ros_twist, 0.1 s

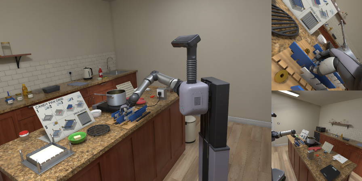R 527 -286 67, 11 -9 -99, 75 -65 14, 11, tips 13 28 104, 20 51 105, 5 51 105, -8 34 55. Base. Camera 513 1177 657, -7 -96 -26, -99 9 -8

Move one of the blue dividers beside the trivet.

twist: {linear: {x: 0.000, y: 0.000, z: 0.000}, angular: {x: 0.00, y: 0.00, z: 0.00}}
gripper: {position: 0.011}
thumb: {thumb_x: 0.000, thumb_y: 0.000, thumb_z: 0.000}
index: {index_x: 0.000, index_y: 0.000, index_z: 0.000}
middle: {middle_x: 0.000, middle_y: 0.000, middle_z: 0.000}
ring: {ring_x: 0.000, ring_y: 0.000, ring_z: 0.000}
cmd_vel: {linear: {x: 0.000, y: 0.000}, angular: {z: 0.00}}
